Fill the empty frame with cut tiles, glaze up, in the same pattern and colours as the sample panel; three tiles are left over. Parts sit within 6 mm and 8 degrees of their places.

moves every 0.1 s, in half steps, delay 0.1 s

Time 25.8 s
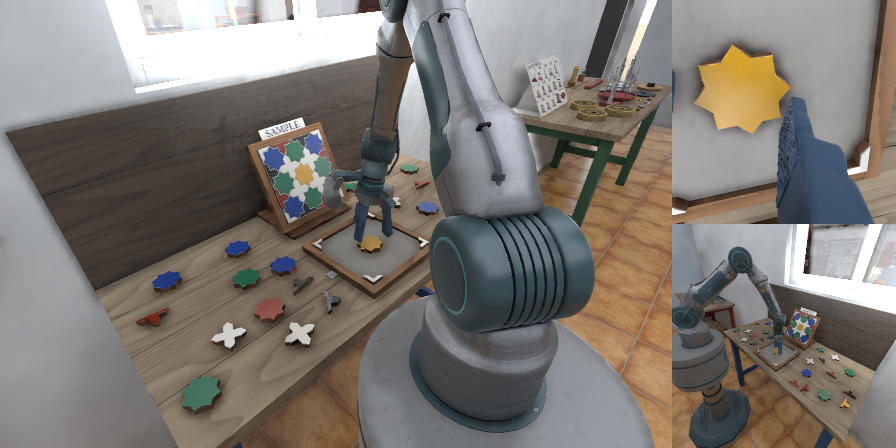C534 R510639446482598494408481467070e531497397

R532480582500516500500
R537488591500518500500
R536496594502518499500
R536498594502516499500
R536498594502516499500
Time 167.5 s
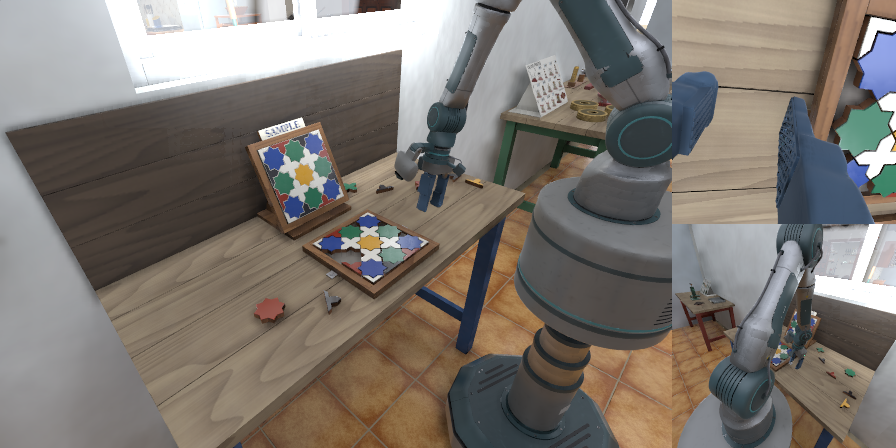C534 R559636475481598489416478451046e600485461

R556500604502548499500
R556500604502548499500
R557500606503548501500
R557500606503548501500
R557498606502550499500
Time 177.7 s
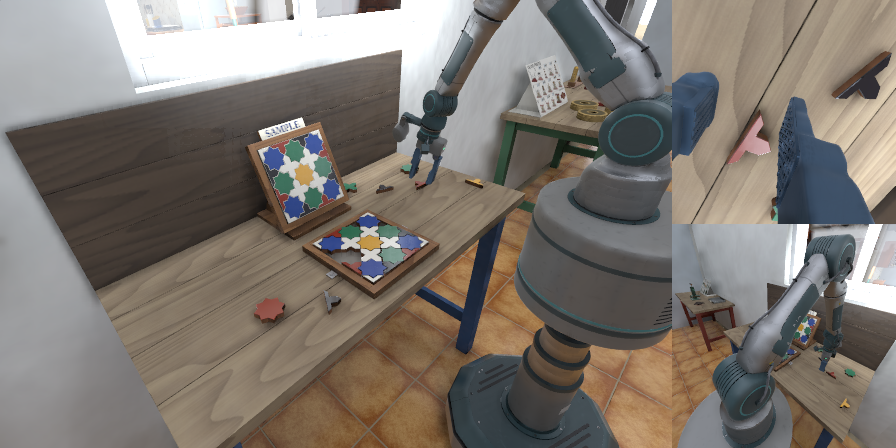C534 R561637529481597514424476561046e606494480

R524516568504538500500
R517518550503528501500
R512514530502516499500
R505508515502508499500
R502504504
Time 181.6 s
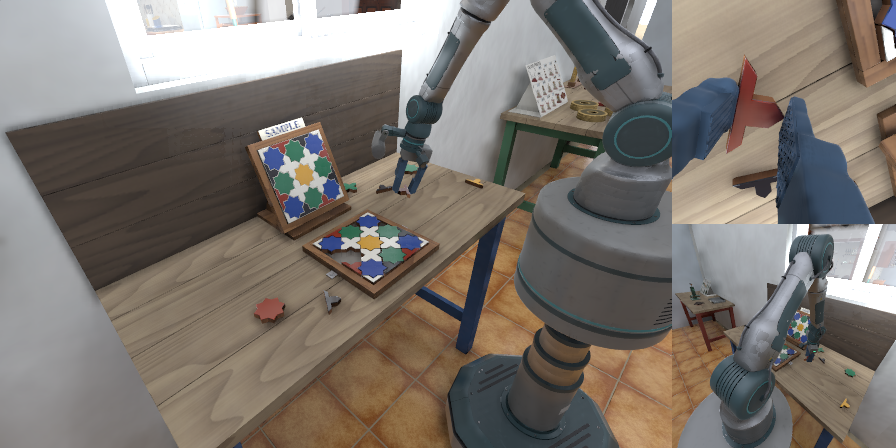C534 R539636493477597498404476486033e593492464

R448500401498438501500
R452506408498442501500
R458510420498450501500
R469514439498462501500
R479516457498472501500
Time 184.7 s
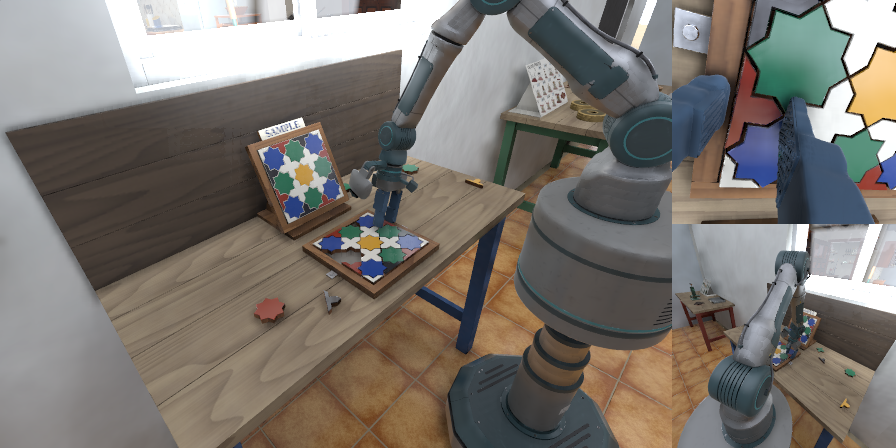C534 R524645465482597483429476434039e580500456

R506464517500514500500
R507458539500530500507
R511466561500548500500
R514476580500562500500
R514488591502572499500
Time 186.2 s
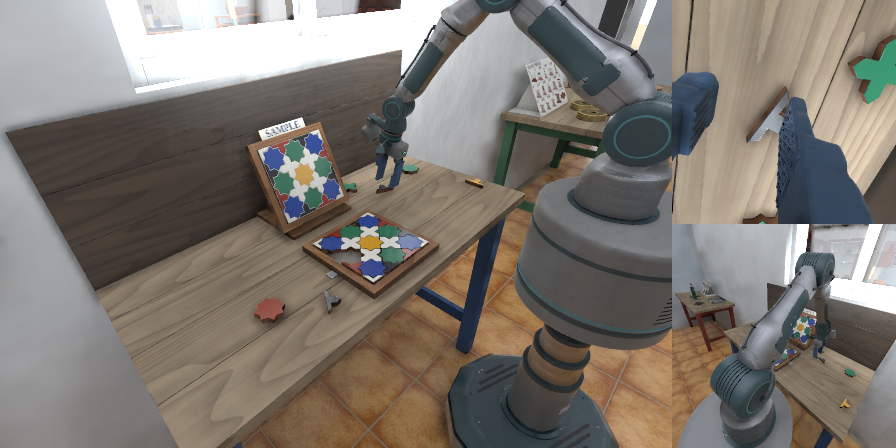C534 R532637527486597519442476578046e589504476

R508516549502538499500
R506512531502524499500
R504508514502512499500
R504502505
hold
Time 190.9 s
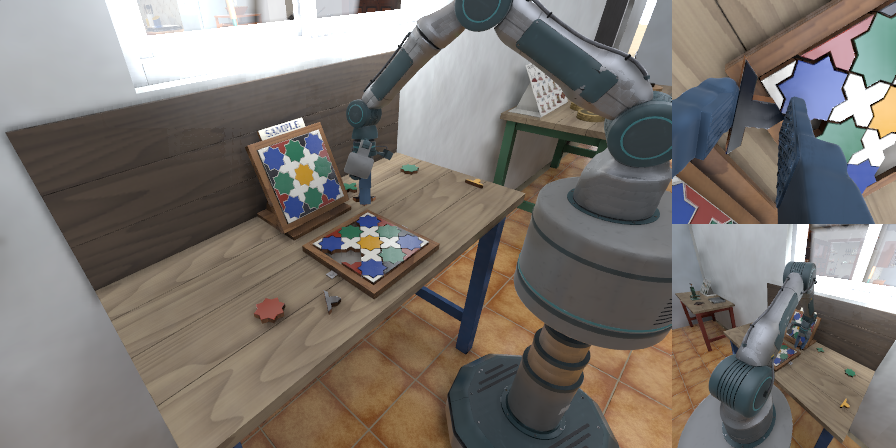C534 R514636478503597476511476404033e574510461

R488506451500432500500
R490508456500440500500
R493512466500452500500
R494512474500464500500
R497508484500478500500
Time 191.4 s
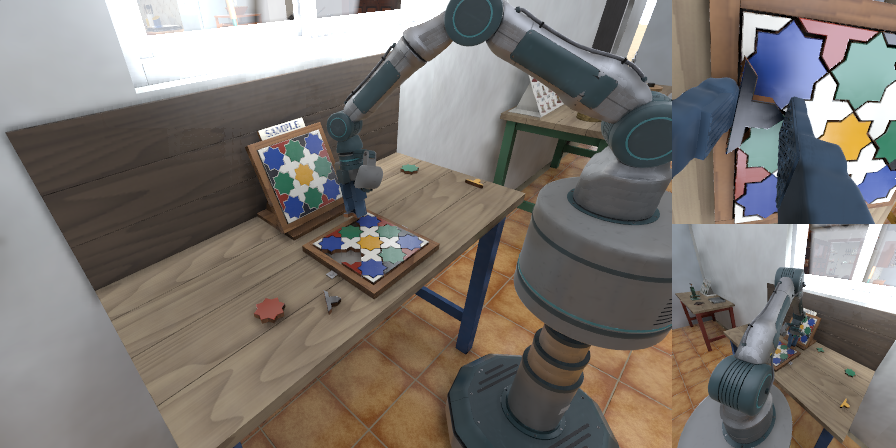C534 R511639467516597481560475424033e568515454

R500506491501488502500
R502502495
hold
R502496499500500500500
hold
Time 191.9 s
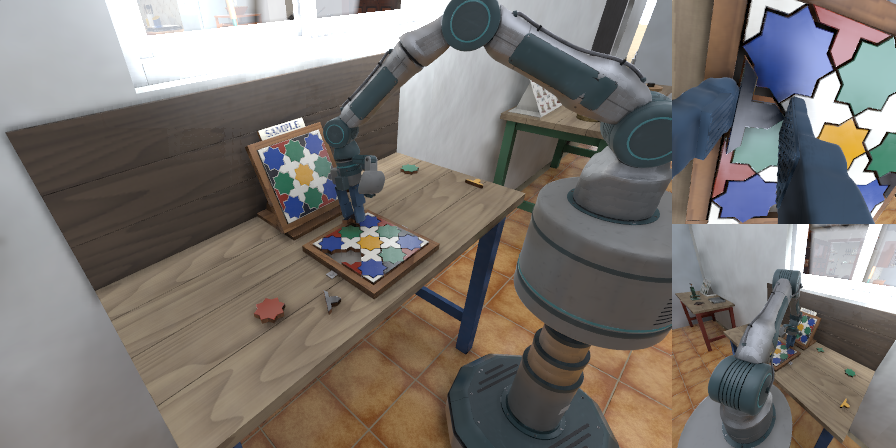C534 R510641465517597482566476429033e567515453

hold
R503502501
R501508502500498500500
R501512502
R502512499
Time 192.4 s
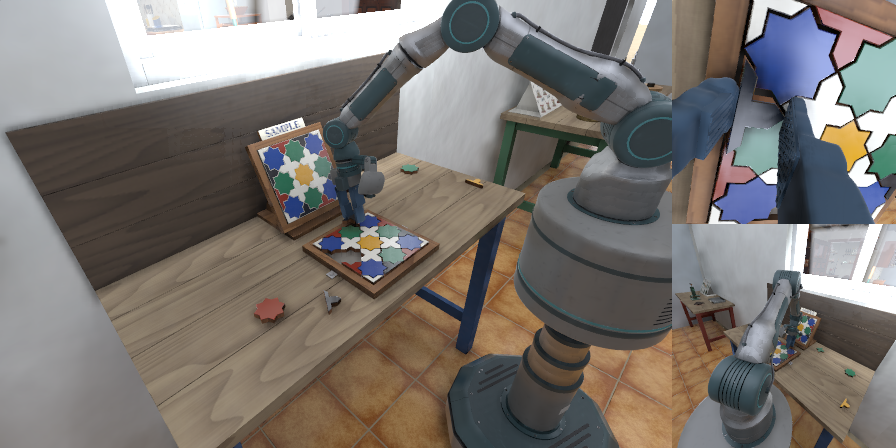C534 R510642466517597482567475430033e567517453

R504512498
R504510498
R504506498
hold
R504498498
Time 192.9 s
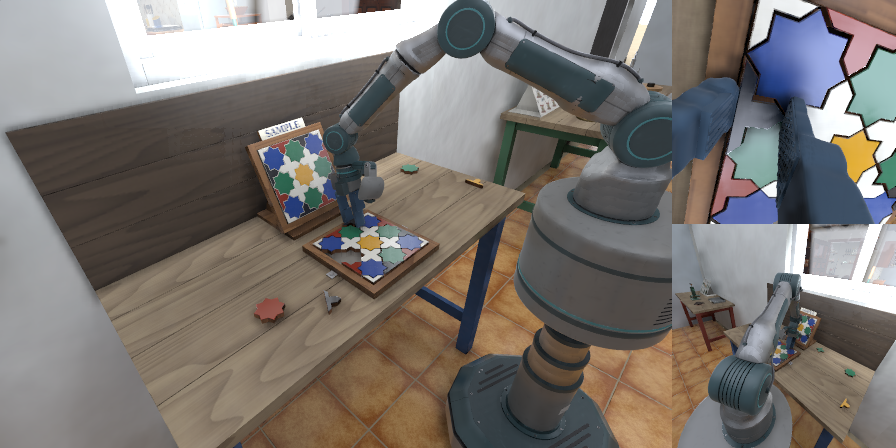C534 R510645466517597482567475430033e566519454

R504498498500500500510
R502498499500500500506
hold
hold
R502498499
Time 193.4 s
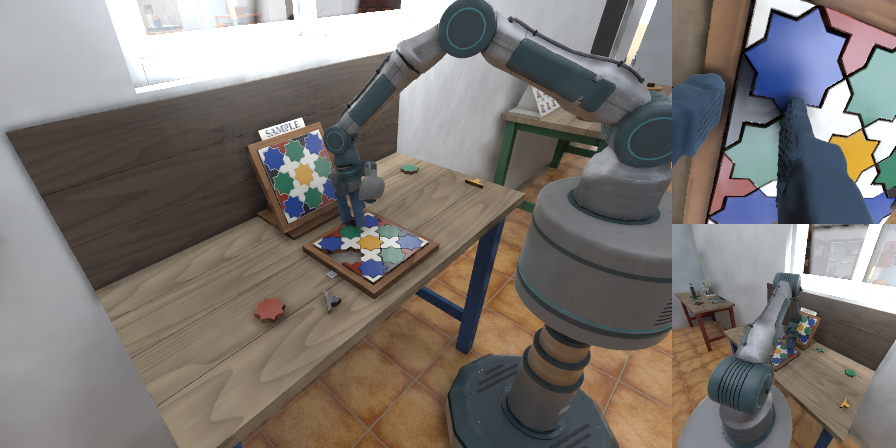C534 R510645465517597482567475430039e566519453

R502488499
R504478500
R514466511500498500500
R527460525500496500538
R543464544501494502500
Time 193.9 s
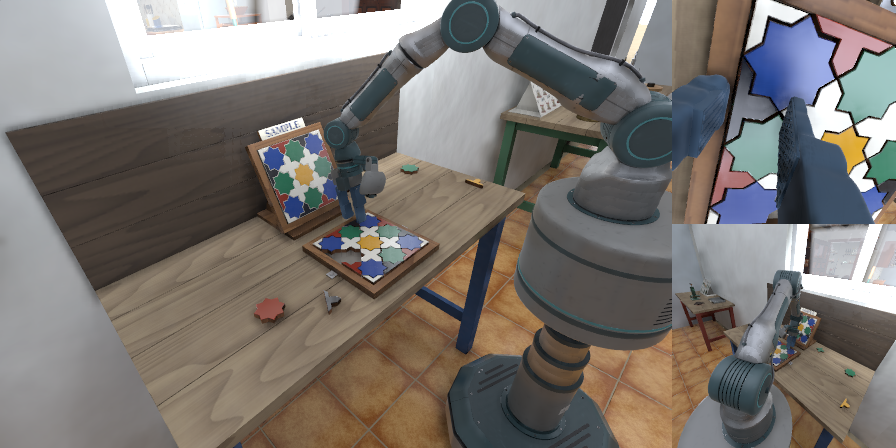C534 R513640468518597483568475431039e569514454

R555474560501492502500
R564484574500490500500
R567490581500488500500
R568496583501488502500
R568496583503488501500
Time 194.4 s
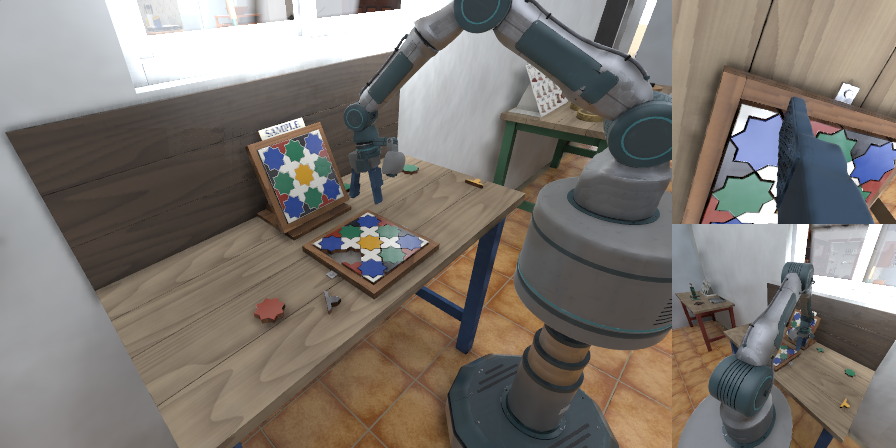C534 R528636487517597484574477437077e578508464

R567496585502488499500
R564496587502488499500
R564498587503488501500
R562498588503488501500
R562498588503488501500
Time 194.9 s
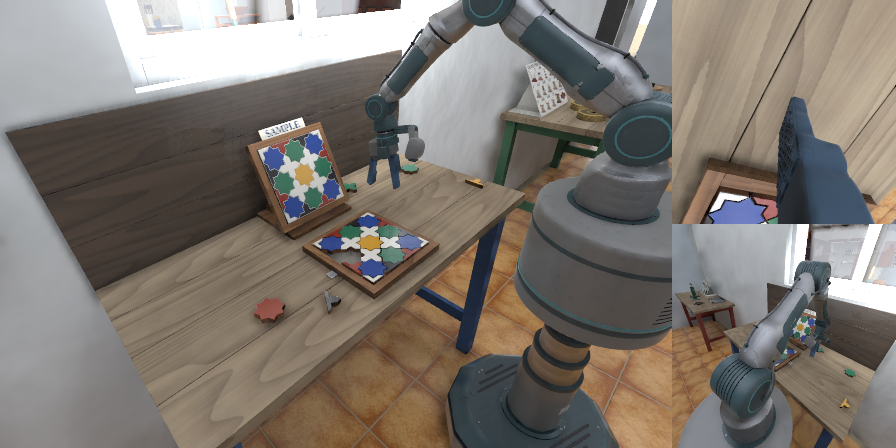C534 R544636511518598487581478445077e586507476

R559498592502488499500
R557496592503488501500
R555496593503488501500
R555498593503488501500
R554500594503488501500
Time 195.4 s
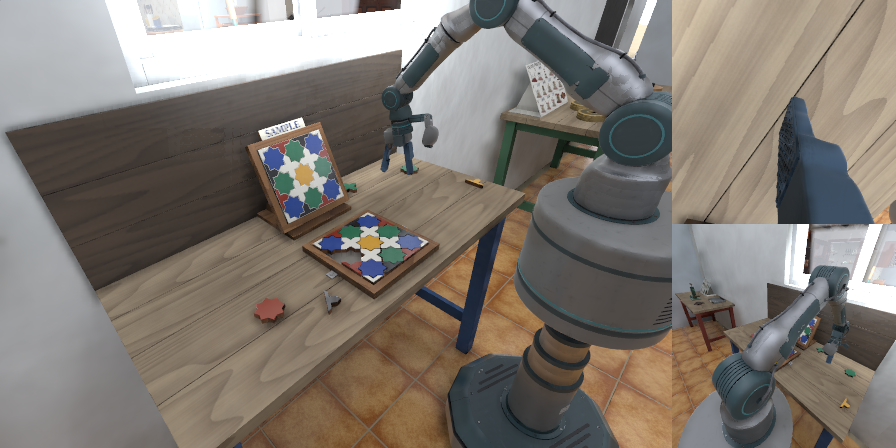C534 R559636535518598490587479455077e595511488

R552498595503488501500
R548500592503488501500
R543504586503488501500
R538510575500490500500
R530514559500492500500
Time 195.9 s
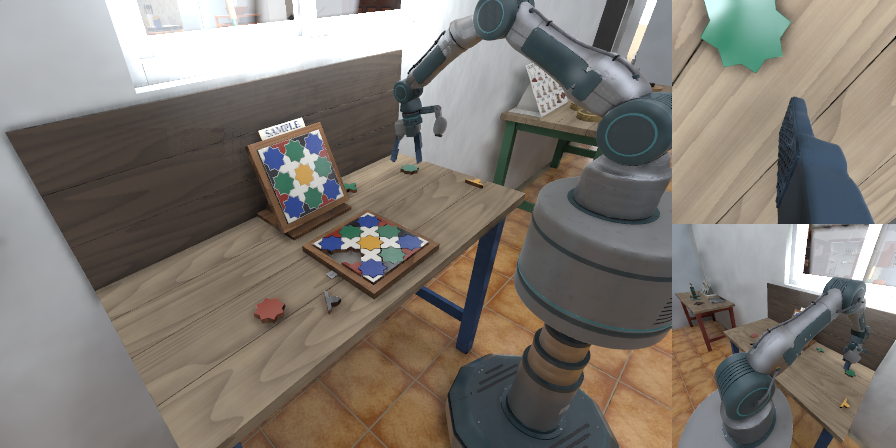C534 R570638559518598492591480464077e602519499

R520516542503494501500
R511512523
R508508512
hold
hold
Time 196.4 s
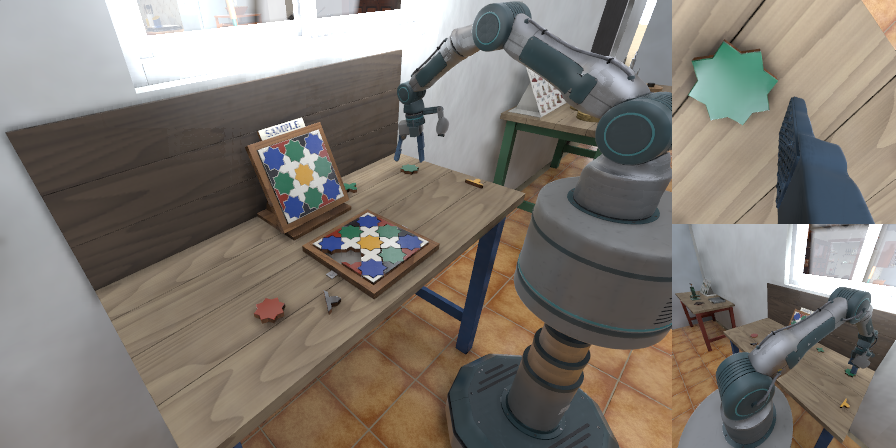C534 R573641566518598493592481466077e603524503

hold
hold
hold
R501498497
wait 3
R500510500
R498524501
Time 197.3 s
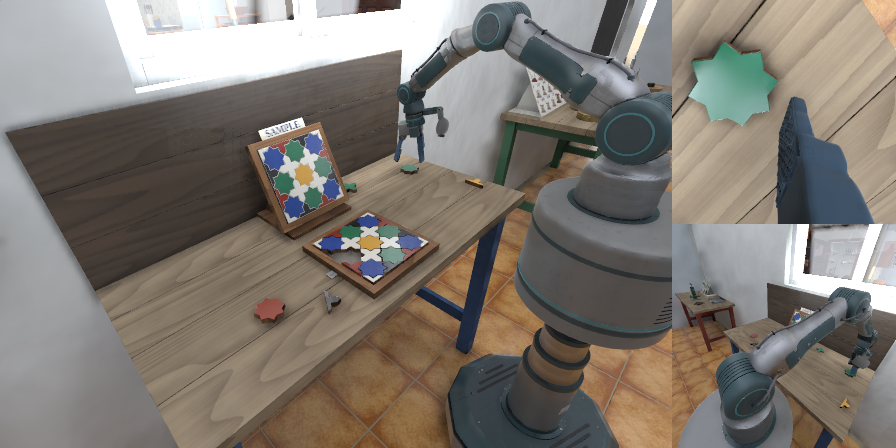C534 R573642566518598493592481466077e603525503

R500532500
R501530497
R501522497
R502512499
R502506499
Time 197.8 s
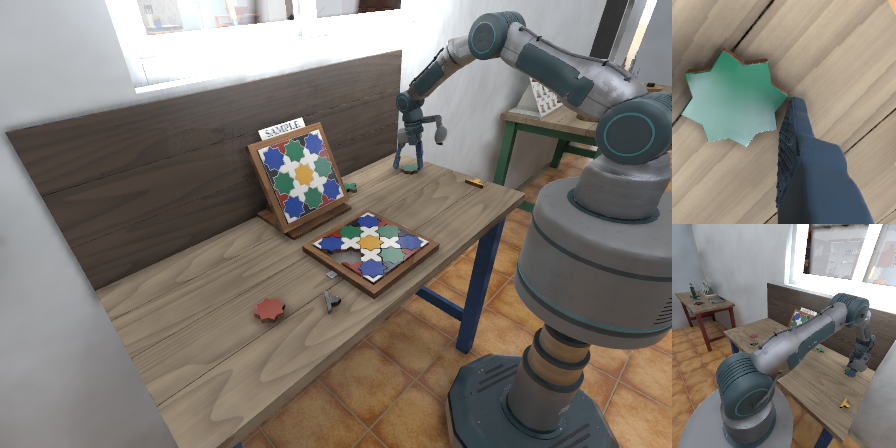C534 R573649566518598493592481466077e602530504

hold
hold
R501496497500500500478
hold
R502498499
hold
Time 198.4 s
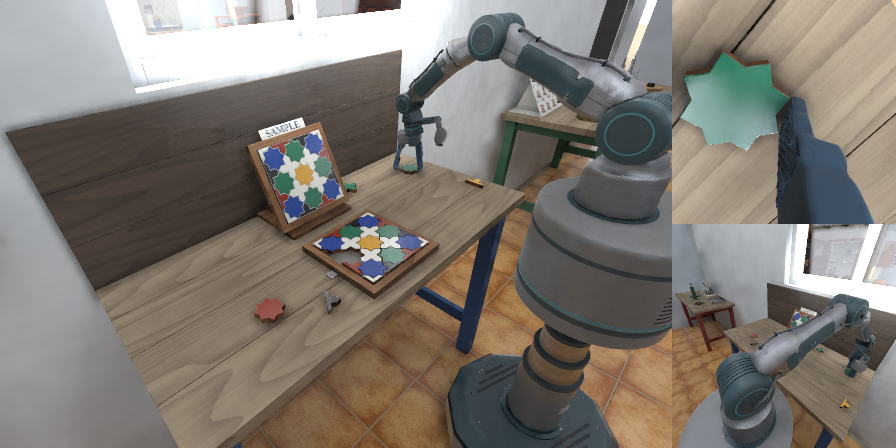C534 R573650566518598493592480466065e601530505

hold
hold
R504496498
R504488498
R501476497
R497458488501498502500
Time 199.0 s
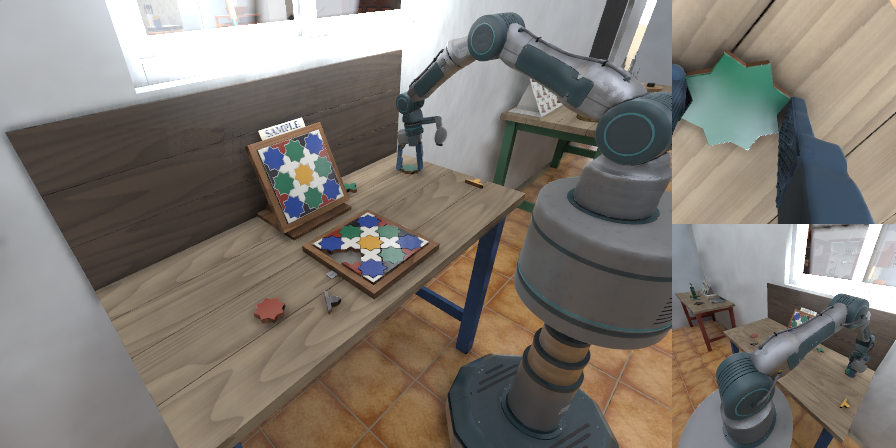C534 R573648566518598493592480466064e602529504

R492446477500496500500
R481444456500494500500
R468454433500490500500
R458468411500486500500
R454480402500484500500
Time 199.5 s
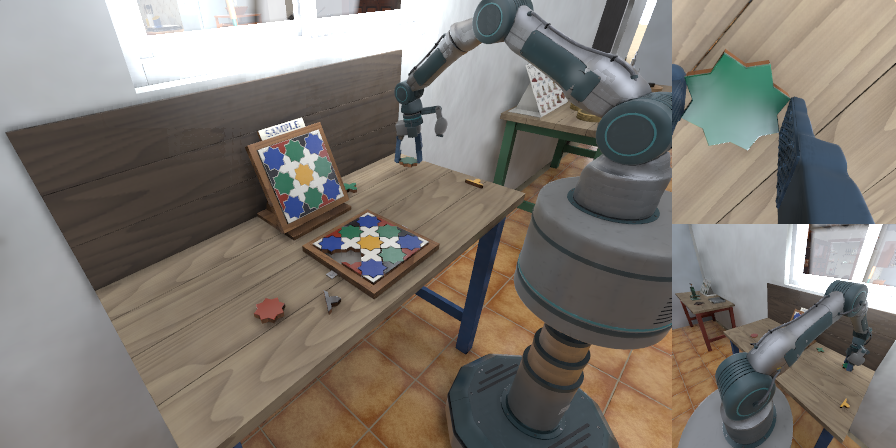C534 R568637555518598495594481472064e599515495

R454492398498484501500
R454496398498484501500
R454496398498486501500
R451496397498486501500
R451496397498484501500
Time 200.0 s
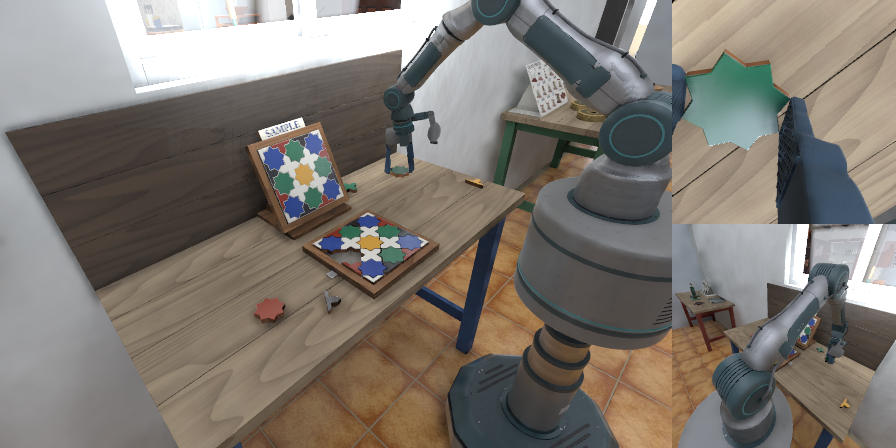C534 R555636528519598498597481485064e591506480

R454498398498484501500
R454496398498484501500
R454496398498484501500
R454496398500484500500
R454498398500484500500
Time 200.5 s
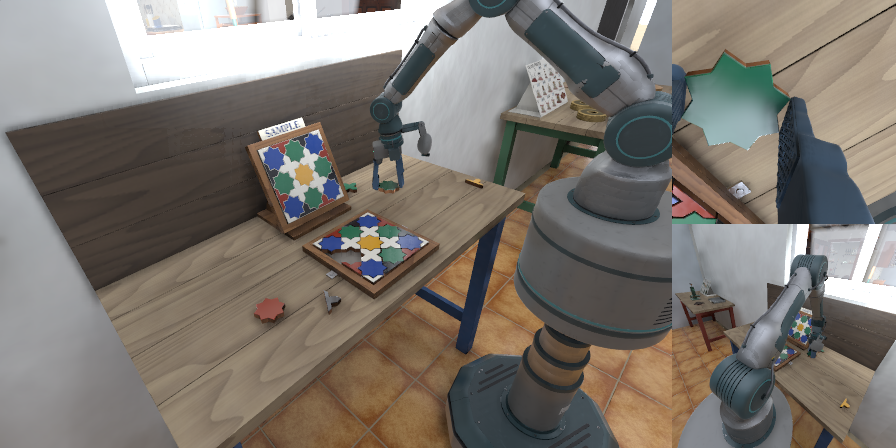C534 R542636502519598500598481500064e583502465

R454498398498484501500
R454496398498484501500
R454496398498484501500
R454498398498484501500
R453498401498484501500
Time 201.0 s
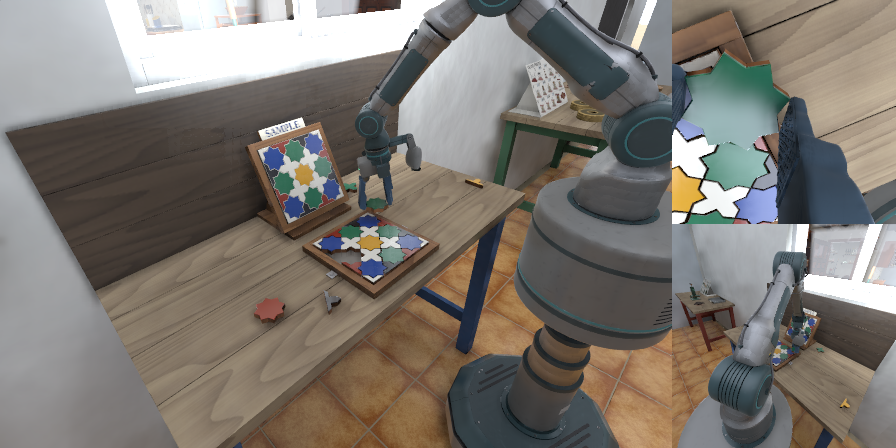C534 R529636474519598504597480515064e576501449

R453496401498484501500
R454498398498484501500
R454500398499486503500
R458504407499486503500
R464508420498488501500
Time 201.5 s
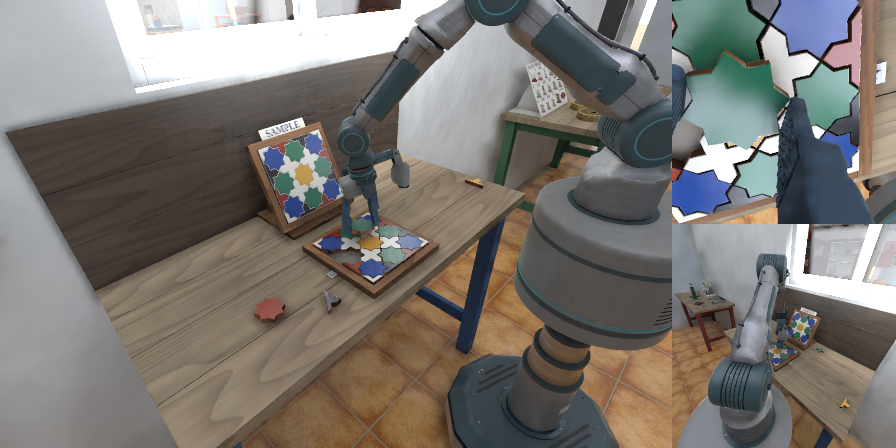C534 R517636448518598506594481528064e570505433

R474514440498490501500
R479516457498492501500
R490514474
R496508486
hold
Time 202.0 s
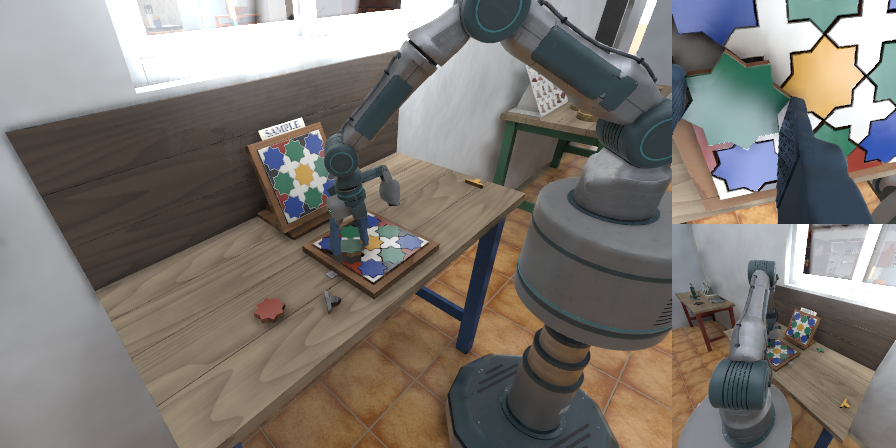C534 R511640435518598507592480535064e566509428

R501498497
hold
hold
R502502499
R503508496
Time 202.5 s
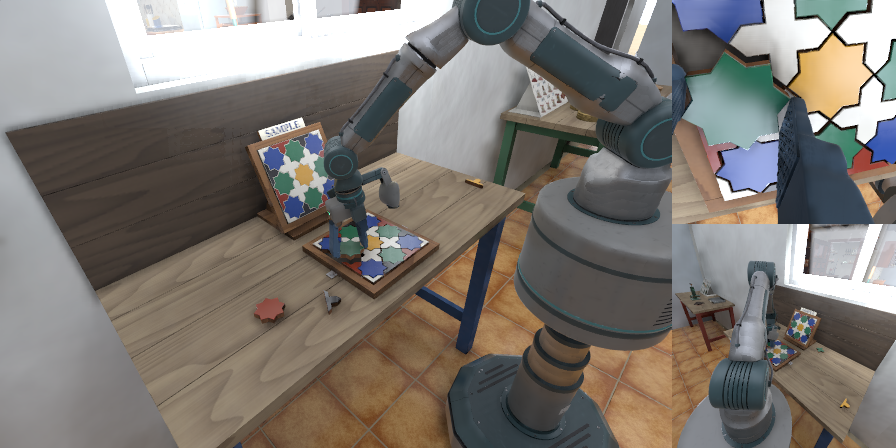C534 R510641435518598506592481535064e566510428

R503512496
R502512499
R502510499
R502508499
R504506500
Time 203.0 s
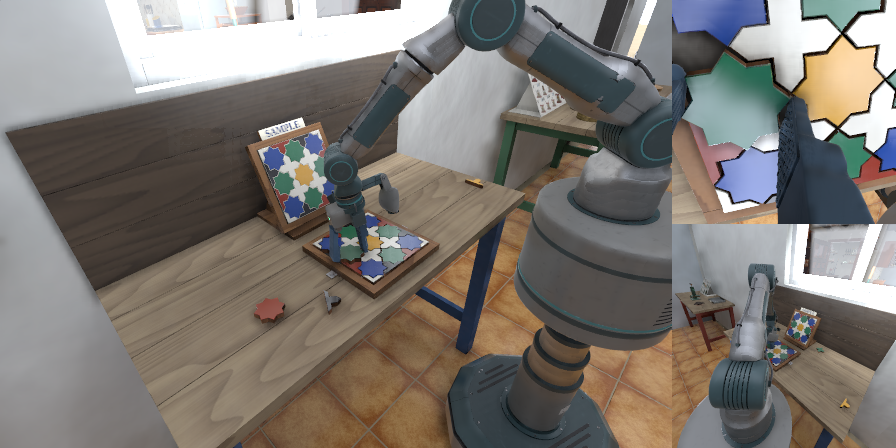C534 R510645435518598506592481535064e564512427

R506502499
hold
R504498498501500502510
R502498499500500500506
R502498499500500500500
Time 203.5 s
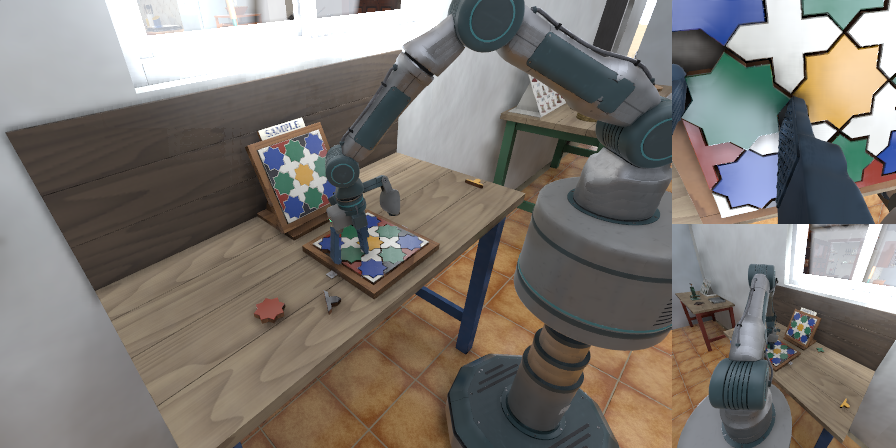C534 R511646435518598507592481535074e564512427

R503498501
R504496500
R504486498
R500476496
R497464484502502499500
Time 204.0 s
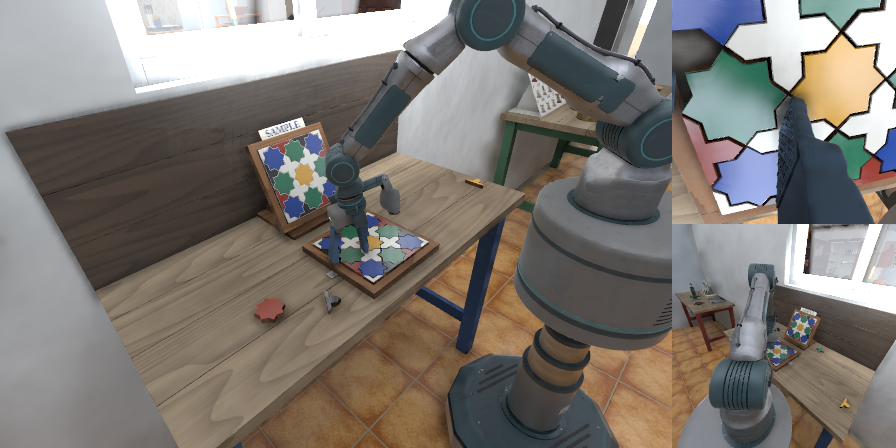C534 R511643435518598507592481535070e565511427

R491460467502506499475
R481464441501508497500
R471474421501510497500
R466488405501514497500
R464494400501514497500
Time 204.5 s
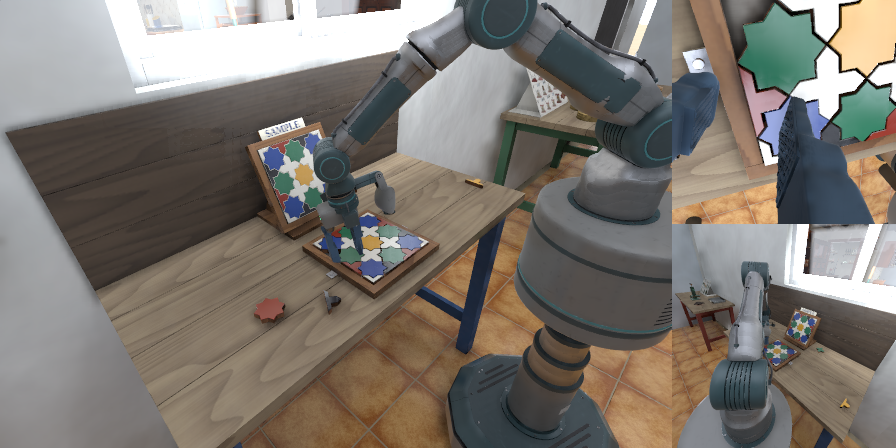C534 R505636418520598506594479527045e564512418

R467502403500514496500
R470508414501512497500
R478514435499510498500
R485516454500506500500
R492516475
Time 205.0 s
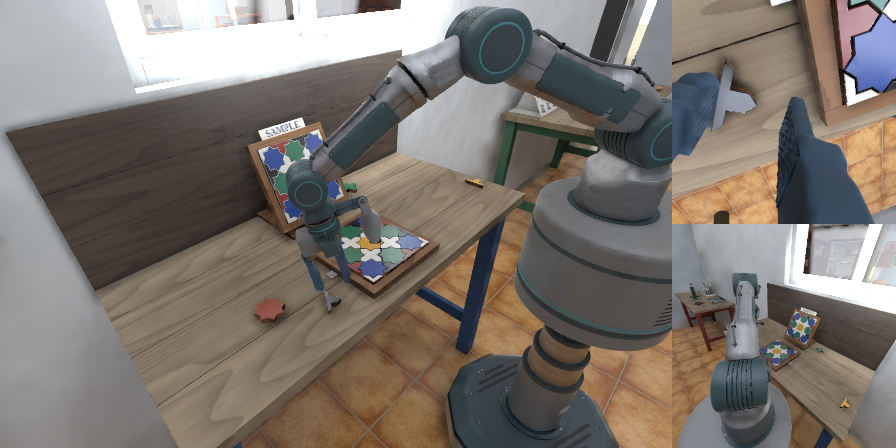C534 R497639399524597505595476518045e560523408

R498510486498502501500
R501504493
hold
hold
hold
hold
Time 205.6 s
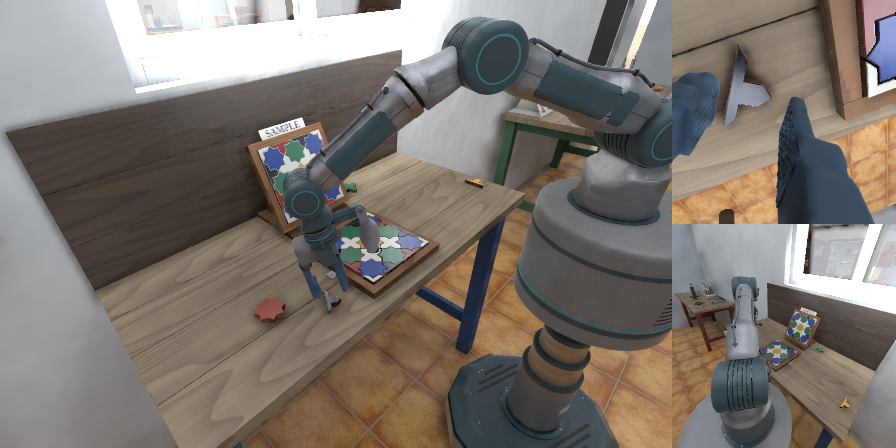C534 R497641397524597504596476517045e559525407

hold
R503496501
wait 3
R502510499
R501524497
R501532497
R503530496
R504522498
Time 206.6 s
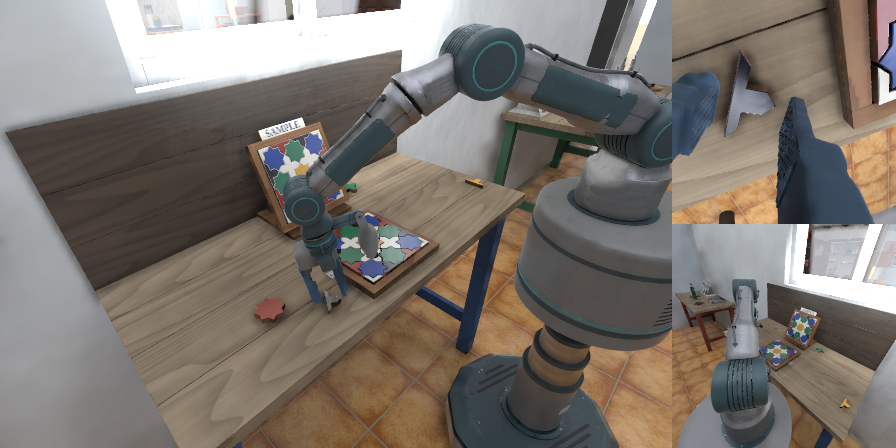C534 R496646396524597504596476517045e557529407

R504512498
R502504499
R502500499
hold
R503498501500500500478
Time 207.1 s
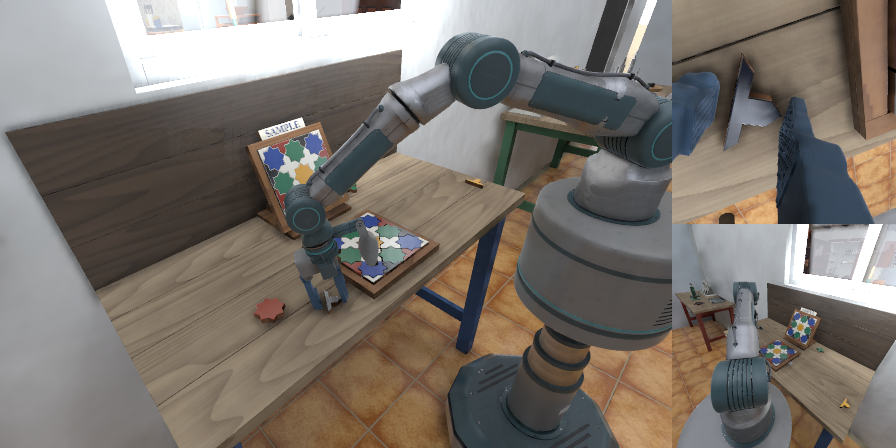C534 R496649396524597504596476517045e557530407

hold
hold
hold
R504494498
R504486498
